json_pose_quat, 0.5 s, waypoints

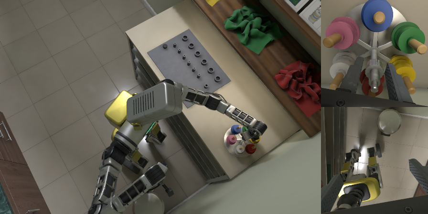R 280 -189 474, 0 0 -100, 0 -100 0, 110. L 580 339 143, 1 0 -100, 52 85 1, 37. Base. Camera 328 -242 1666, -18 27 -95, 82 57 1
{"right": {"position": [0.280, -0.189, 0.474], "rotation": [0.000, -1.000, 0.000, 0.000], "gripper": 0.110}, "left": {"position": [0.580, 0.339, 0.143], "rotation": [0.003, 0.272, 0.962, 0.003], "gripper": 0.037}, "base": [0.000, 0.000, 0.000]}

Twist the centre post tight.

{"left": {"gripper": 0.012}}
